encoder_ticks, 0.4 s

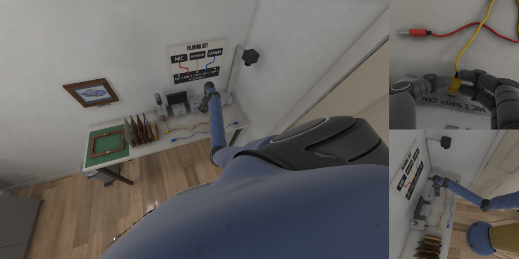R joints 20 5 27 84 -20 -104 -96, 757 -514 39, 1 0 -100, 4 100 0, 12, tips 0 -17 158, 15 16 159, -15 19 160. Torso joints 929. Base. Camera 118 -41 931, 48 -26 -84, -48 -87 0
2270,2104,2358,3007,1825,868,953,12,0,-17,158,15,16,159,-15,19,160,929,0,0,2048

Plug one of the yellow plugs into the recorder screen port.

2273,2108,2354,2997,1826,875,956,0,0,-6,153,15,8,155,-15,9,156,929,0,0,2048
